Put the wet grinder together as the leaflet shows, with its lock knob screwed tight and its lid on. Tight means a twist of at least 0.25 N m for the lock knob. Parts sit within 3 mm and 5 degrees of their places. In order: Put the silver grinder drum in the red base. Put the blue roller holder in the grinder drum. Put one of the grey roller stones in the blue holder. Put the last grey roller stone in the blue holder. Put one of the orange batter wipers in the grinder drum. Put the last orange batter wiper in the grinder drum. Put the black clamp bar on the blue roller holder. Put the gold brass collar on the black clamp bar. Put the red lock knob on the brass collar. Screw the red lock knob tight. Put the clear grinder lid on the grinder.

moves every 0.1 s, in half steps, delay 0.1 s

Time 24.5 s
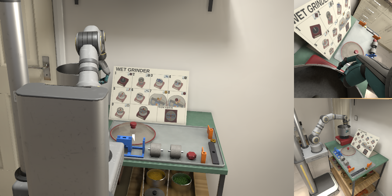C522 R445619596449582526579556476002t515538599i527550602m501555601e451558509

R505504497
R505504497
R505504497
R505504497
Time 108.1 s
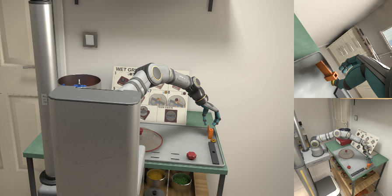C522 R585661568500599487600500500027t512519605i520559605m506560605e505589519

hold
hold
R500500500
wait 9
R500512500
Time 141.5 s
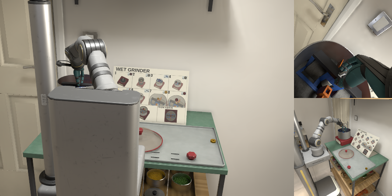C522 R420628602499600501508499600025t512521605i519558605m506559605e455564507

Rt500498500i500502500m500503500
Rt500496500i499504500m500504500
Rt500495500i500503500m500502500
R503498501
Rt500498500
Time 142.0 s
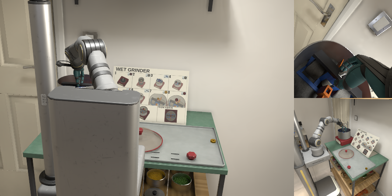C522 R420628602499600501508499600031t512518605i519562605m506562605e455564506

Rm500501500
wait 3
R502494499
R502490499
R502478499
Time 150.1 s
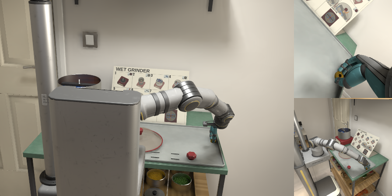C522 R588677558500600500509500600017t513525604i520554605m505555606e538595484

R498486501m500491497
R497470502
R489450505
R475440513t501512496i499495498
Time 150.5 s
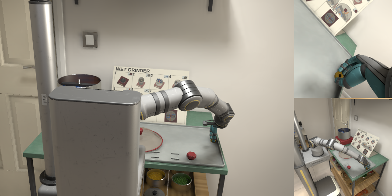C522 R588675558500600500509500600011t513529604i520551605m505552605e538593484

R448440526i500497499m500497499
R424446538500502500500t499490504i501503502m501503503
R432464532t499493504i501501502m501500503
R456480521t499496503i500499501m500499502
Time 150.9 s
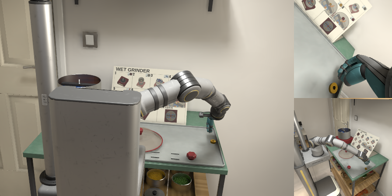C522 R582666562500600500509500600000t514537601i520548604m505547603e535584483

Rt500502501i500496500m500495500
Rt500504500i500495500m500495500
Rt500504500i500495500
Rt500502500m500499500
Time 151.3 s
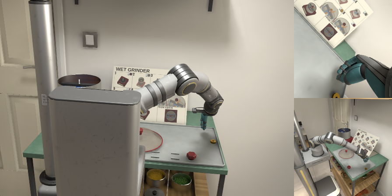C522 R576664564500600500510500600000t513534604i520546605m506544605e533580484

R503488498500502500500t500499501i500501501m500503500
R508474494500504500500t500491501i501509501m500511500
R523464487500510500500t500484500i501516500m500517500
R536464478500518500500t500484499i500515500m500515500
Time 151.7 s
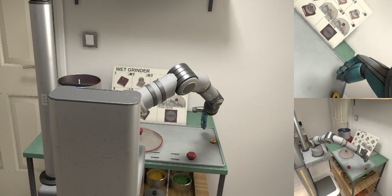C522 R577663564500600500511500599001t513533605i520546606m506547606e533579484

R548486471500526500500i499511499
R555514467500530500500
R546544471500526500500
R532560480500518500500
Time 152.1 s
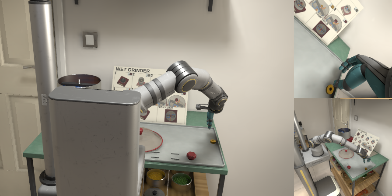C522 R583659560500600500522500598031t513518604i520561606m506561606e533577483

R518562487
R508554494
R503538498500502500500
hold
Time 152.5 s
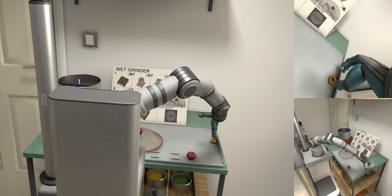C522 R587669557500600500530500595032t513517604i520562605m506562606e535583483

R500508500
hold
hold
hold
hold
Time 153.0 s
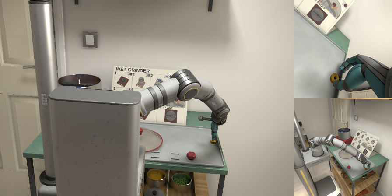C522 R588671557500600500530500595032t513517604i520562605m506562606e536584483

hold
R500508500
R499518498
R499526498
R500530500
R500524500
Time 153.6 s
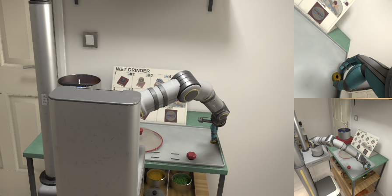C522 R588674557499600500530500595032t513517604i520562605m506562606e536586483

R500520500
hold
hold
hold
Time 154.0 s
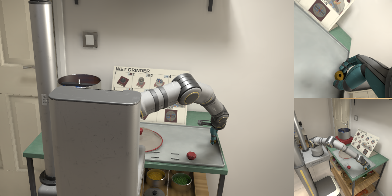C522 R588677557500600500530500595032t513517604i520562605m506562606e537588483

hold
Rt500503500i500497500m500496499
Rt500505500i500495500m500494499
Ri500495500
Rt500504500i500495500m500495500
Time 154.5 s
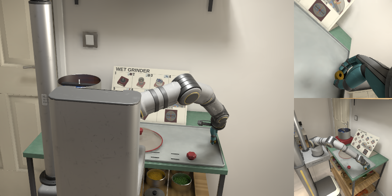C522 R588677557500600500530500595025t513520604i520559605m506557605e537588483

Rt500504500i500495500m500496500
Rt500499500i500495500m500501500
Ri500494500
Rt500504499i500498499m500497499
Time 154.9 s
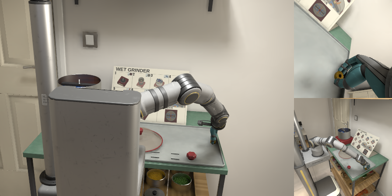C522 R588677557500600500530500595021t513521605i520554606m506556605e537588483

Rt501511498i499498499m499494499
hold
Rt500508498m500497499
Rt500508498i500497499m500496498
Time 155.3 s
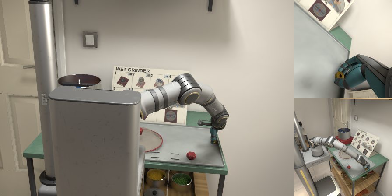C522 R588677557500600500530500595018t513523604i520553605m505555605e537588483

Rt500509498i500496499m500495498
hold
Rt500511497i499495498m500494498
Rm500493498
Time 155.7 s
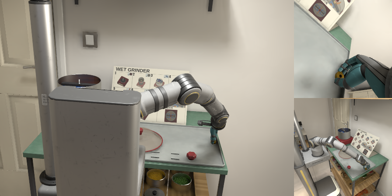C522 R588677557500600500530500595018t513523604i520553605m505555605e537588483

hold
R499496503t501512497
R499486503
R498470501
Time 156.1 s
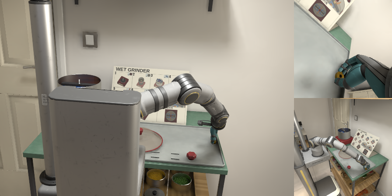C522 R588677557500600500530500595017t513523604i520552605m506555605e537588483

R491450504t500513496m499492497
R481436511i499495499
R454434525
R427440539
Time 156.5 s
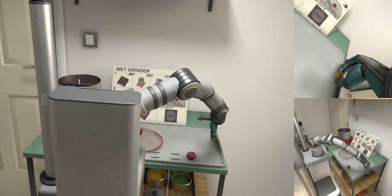C522 R586670558500600500530500595017t513524604i520552605m505555605e535583483

R400448550t501513496i499494498
R387452554500502500500t501514496m500491497
R379452557
R376452557t500514496
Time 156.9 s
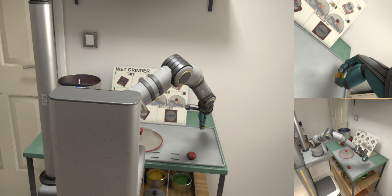C522 R571661565500600500531500595017t513524604i519552605m505554605e528573486

R375452555
R374452553
R373452552
R372450550
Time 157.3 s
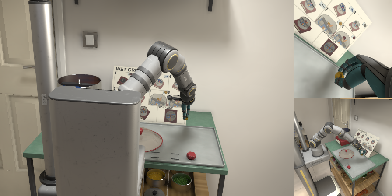C522 R551654574500600500531499595017t513524604i519552605m505554605e516563492

R372450547
R371450546498502501500
R370450544
R369452542
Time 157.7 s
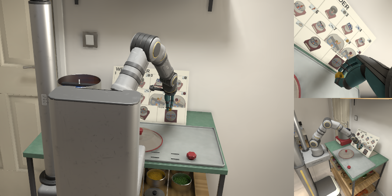C522 R531646582500600500531500595017t513524604i519552605m505554605e501556496

R370450541
R369450540
R370450537
R369450535
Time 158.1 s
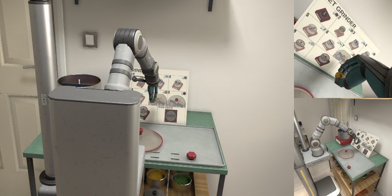C522 R510639588500600500532500595017t513524604i519552605m505554605e486552498

R367452533502502499500
R366452532
R365452530
R366452527t499514496m500491496
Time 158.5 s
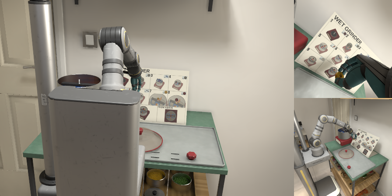C522 R489631594500600500533500595017t513524604i519552605m505554606e474552497

R366452525
R366452525
R367450522
R366452520
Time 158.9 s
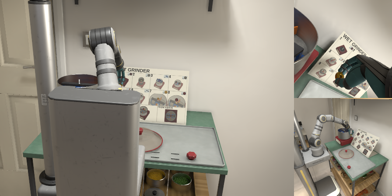C522 R468624598500600500533500594017t512524604i519552605m505554605e465553497

R366452517500502500500
R365452516
R365452513
R367454512501500502500
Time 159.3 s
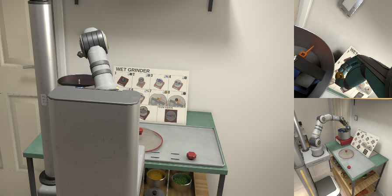C522 R447616601500600500534500594017t512524604i519552605m505554605e458556499

R372462508
R381476507t501514496i500496499m500490496
R404504506
R429528503
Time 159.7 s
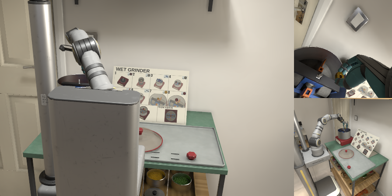C522 R426611603500600500534500594017t512524604i520552605m505554605e450564503

R460540501
R481538501
R496526501
hold
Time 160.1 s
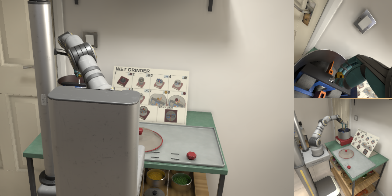C522 R419616603500600500534500594017t512524604i520552605m505554605e446569505

hold
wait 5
R504498499
hold
hold
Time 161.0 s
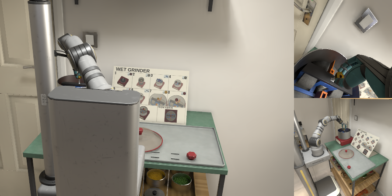C522 R419618603500600501534500594017t512524604i520552605m505554605e446569505

hold
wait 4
R502500499499502498500
R501504497498502497500
R501508497499500496500
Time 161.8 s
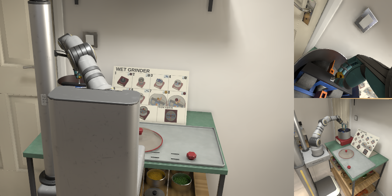C522 R419618603500600500534500594017t512524604i520552605m505554605e446569505

R502508499
R502508499
R503510501
R503512501t502514496m500490495
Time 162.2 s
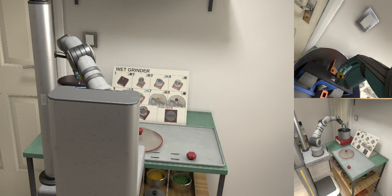C522 R419619603502600500534499594017t512524604i520552605m505554605e445570505

R503514501
R502514499
R502514499
R502514499
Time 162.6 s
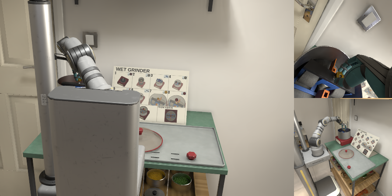C522 R419621603502600500534499594017t514523604i520552605m506554605e445570505

R503516501
R503514501
R503512501
R503510501
